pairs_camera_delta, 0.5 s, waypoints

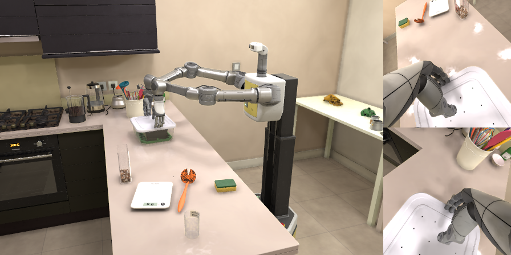R -314 -104 2210, 7 99 -14, -28 16 95, 62, tips 12 11 134, 25 89 135, 7 89 135, -11 90 132. L -239 -37 2022, -26 71 66, -36 -70 61, 61, tips 12 -11 134, 25 -88 135, 7 -88 135, -12 -90 131. Base. Camera 791, -2 -94 -34

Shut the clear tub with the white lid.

R: position x=+0 y=+8 z=+2 rotation rx=-0.3 ry=+0.2 rz=-0.5 grip=+4 thumb thumb_x=+0 thumb_y=+1 thumb_z=+0 index index_x=+0 index_y=+4 index_z=+1 middle middle_x=-1 middle_y=+5 middle_z=+1 ring ring_x=+0 ring_y=+2 ring_z=+0 | L: position x=-1 y=+7 z=+4 rotation rx=+0.5 ry=+0.1 rz=-0.2 grip=+7 thumb thumb_x=+0 thumb_y=+0 thumb_z=+0 index index_x=+0 index_y=-7 index_z=+0 middle middle_x=+0 middle_y=-7 middle_z=+1 ring ring_x=+1 ring_y=-3 ring_z=+0 | base forward=+0 left=+0 turn_left=+0.0
